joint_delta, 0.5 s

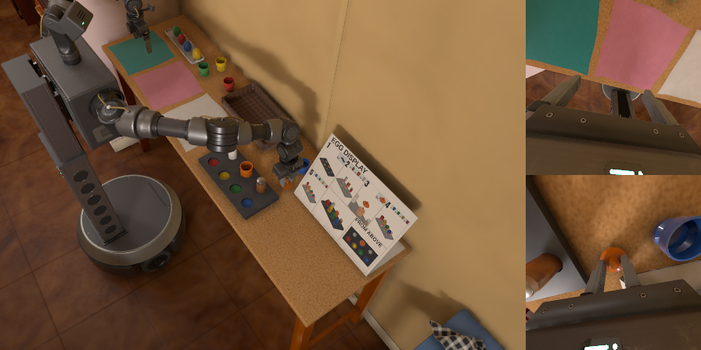R joints 104 56 -132 55 -68 23 6, 515 -653 29, 0 0 -100, 100 -9 0, 28. L joints 140 27 -124 135 -54 26 -168, 385 201 211, 0 0 -100, 0 -100 0, 110. Torso joints 675. Camera -174 -1389 1486, 35 46 -82, 80 -60 1

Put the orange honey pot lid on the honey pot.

R500500500500500500500494
